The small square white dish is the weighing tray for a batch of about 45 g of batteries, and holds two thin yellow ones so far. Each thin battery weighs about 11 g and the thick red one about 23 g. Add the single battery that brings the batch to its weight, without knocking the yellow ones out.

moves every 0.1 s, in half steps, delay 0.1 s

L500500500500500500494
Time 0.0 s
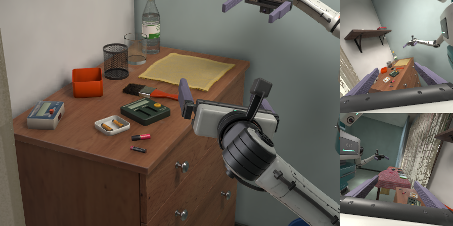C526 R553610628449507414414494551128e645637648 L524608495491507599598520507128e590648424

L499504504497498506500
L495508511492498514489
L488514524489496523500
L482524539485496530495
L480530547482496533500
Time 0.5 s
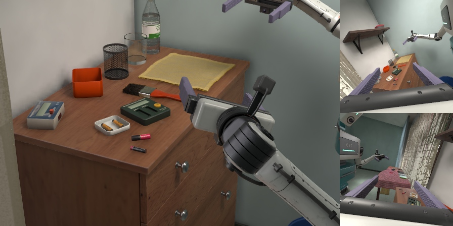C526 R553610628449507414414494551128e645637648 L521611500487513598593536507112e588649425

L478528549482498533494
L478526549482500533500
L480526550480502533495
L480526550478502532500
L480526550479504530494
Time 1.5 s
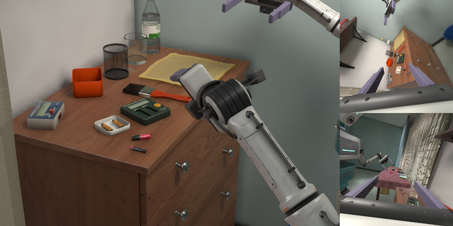C526 R553610628449507414414494551128e645637648 L510626528479541589556579477085e567640422

L480528550472508523494
L481528549472508523500
L480526547471506522495e421454522
L478528546469506520500e420476546
L477528544468506519494
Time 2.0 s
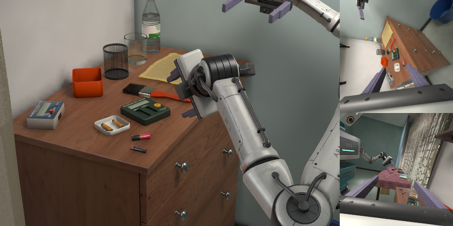C526 R553610628449507414414494551128e645637648 L505633541474559577536580451074e546628427

L478528546468506519500
L478526546468504519495
L480528544466502518500
L480528544466502518495
L478528543466500518500
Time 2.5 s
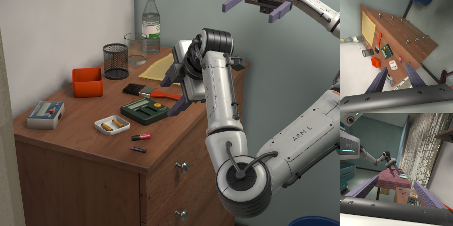C526 R553610628449507414414494551128e645637648 L499641554465575557521565427058e529629451

L478528543466498518494
L480528541465498516500
L478530540465496516495
L477530539466494518500
L478532537468494519494
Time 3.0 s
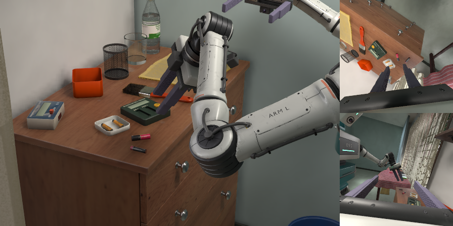C526 R553610628449507414414494551128e645637648 L492649565451582529515541410047e522626478

L480532536468492519500
L480534536469490518495
L481538532471490519500
L481540526469490520500
L483540517471488522500
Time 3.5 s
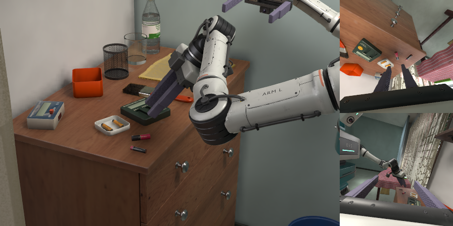C526 R553610628449507414414494551128e645637648 L487659574436577500518515403036e524623501

L487536510472488520500
L492528503478490517500
L496516499485494513500e515496531
L497508497492496509500
hold
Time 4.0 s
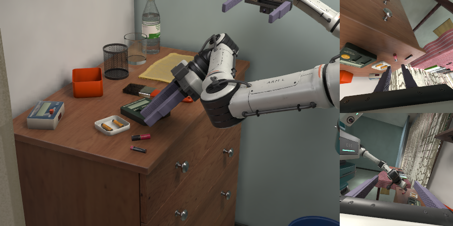C526 R553610628449507414414494551128e645637648 L485666575426564480526500403036e529623513

L500502500
hold
L500502500501500499492
L500512500
L499530499
L496542499
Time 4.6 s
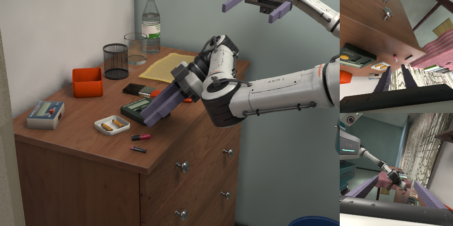C526 R553610628449507414414494551128e645637648 L485668575426565480526500403031e530624513

L496544499
L496534499
L496524499
L497512500
hold
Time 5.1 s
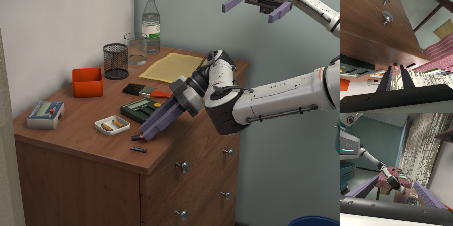C526 R553610628449507414414494551128e645637648 L483677574426565480526500403028e532628513

hold
L500500500500500500480
hold
hold
hold
hold
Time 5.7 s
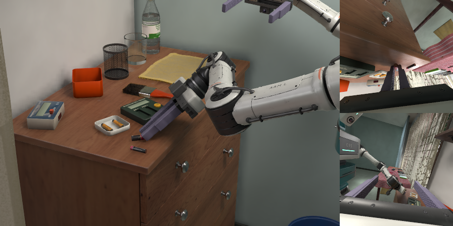C526 R553610628449507414414494551128e645637648 L483677574426565480526500403013e532628513

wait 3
L499492501499510499500
L499484504498522496500
L493474507498530493500e468480458
L490466510497534492500
L485466513497536492500
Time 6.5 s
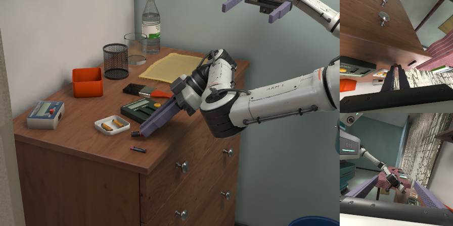C526 R553610628449507414414494551128e645637648 L482673575426567493509498400013e526624505

L481468515497536492500
L473472516497536492500
L469476518497536492500
L469482518498538493500
L466486518500538492500
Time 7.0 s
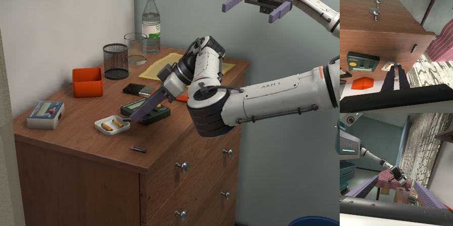C526 R553610628449507414414494551128e645637648 L476665580433573515474496404013e520619494

L466492518497538492500
L465494519497536492500e490478476
L466500518498536493500e491480480
L468508516498538493500
L473514513497538492500
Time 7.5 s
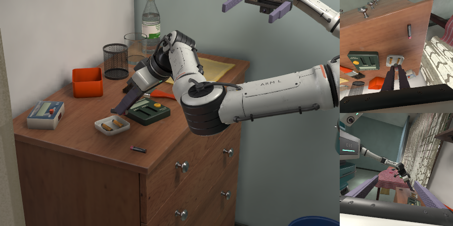C526 R553610628449507414414494551128e645637648 L467664585448578535442497419013e518614488

L483518512497536492500
L492516509500528494500
L499512504500518497500
L500508500499508499500
hold
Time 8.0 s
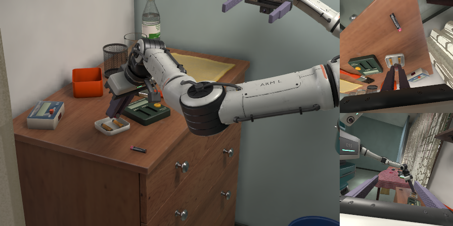C526 R553610628449507414414494551128e645637648 L463667587463581545423500436013e518614487

hold
hold
L499510504
L496520507
L496526504
L496524502
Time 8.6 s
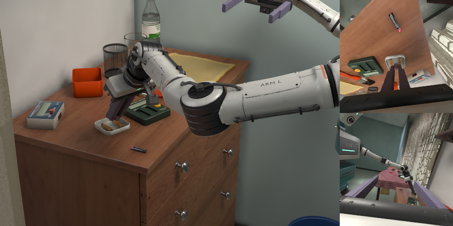C526 R553610628449507414414494551128e645637648 L463671588463581545423500436013e518615489

L499518501
L499512501
hold
hold
hold
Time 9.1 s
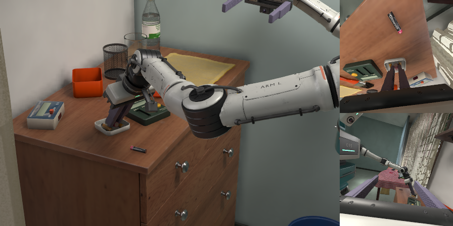C526 R553610628449507414414494551128e645637648 L462674588463581545423500436013e519617490

L500500500500500500513
hold
hold
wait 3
L501496499
L503490497501500501500
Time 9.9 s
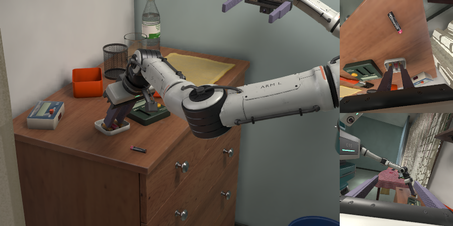C526 R553610628449507414414494551128e645637648 L463674588463581545423500436026e519617490

L508476491
L514464483503500503500
L519454474503500503520
L526452467503500503500e492480448
L530448463503500503539
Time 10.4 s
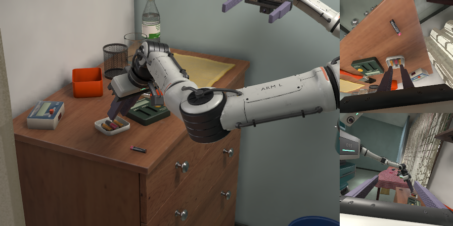C526 R553610628449507414414494551128e645637648 L467664583460579547423500436026e517614480

L533450460
L529458467503502500500
L521470478
L511486488500500500500
L504494496
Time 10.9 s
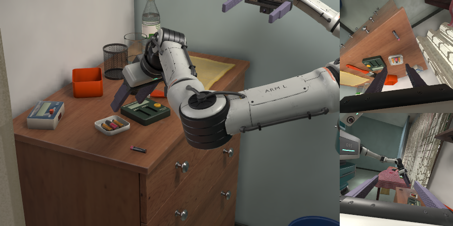C526 R553610628449507414414494551128e645637648 L473654575460577549423500436065e517611470

hold
hold
hold
hold
hold
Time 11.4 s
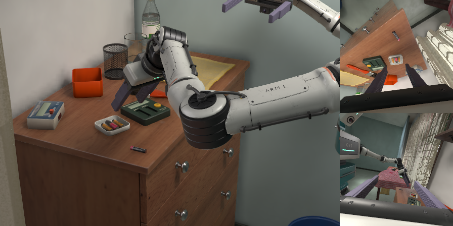C526 R553610628449507414414494551128e645637648 L473654575460578548423500436065e517611470

hold
hold
hold
hold
hold
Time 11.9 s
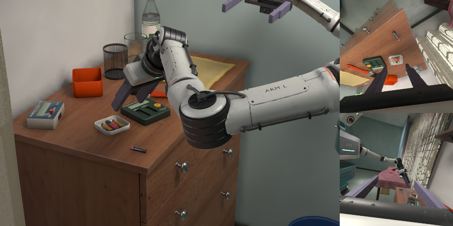C526 R553610628449507414414494551128e645637648 L473654575460578548423500436065e517611470

done
